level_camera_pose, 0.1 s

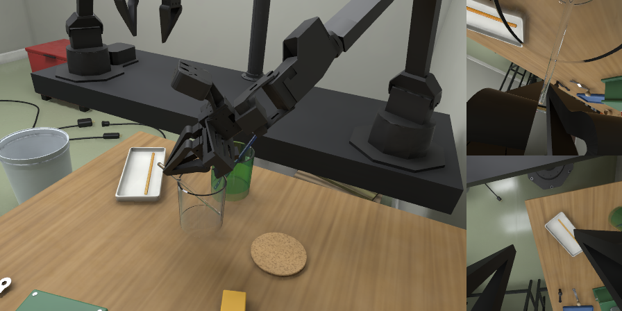R -161 165 723, -6 100 -1, 93 6 -36, 66. L -80 299 445, -76 65 -2, 10 8 -99, 5. Camera 420, 3 52 85, 100 -6 0
R460541431494600499593506464066 L480575361424565498510508401005

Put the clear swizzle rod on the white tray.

L480575361424565498510508401000
